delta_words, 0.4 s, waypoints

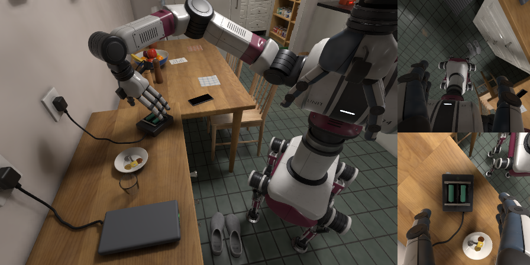R -201 380 564, 17 96 24, 88 -4 -48, 126, tips 0 -75 145, 23 74 147, 0 74 147, -23 74 147. L 240 228 300, 0 100 0, -81 0 58, 126, tips 0 76 145, 23 -74 147, 0 -74 147, -23 -74 147. Camera 502, -3 67 74, 100 4 0

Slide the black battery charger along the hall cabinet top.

R left 22 up 3 away 8 tipnear 3 cw 5 tipleft 5t500500500i500500500m500500500r500500500 L right 0 tipaway 0
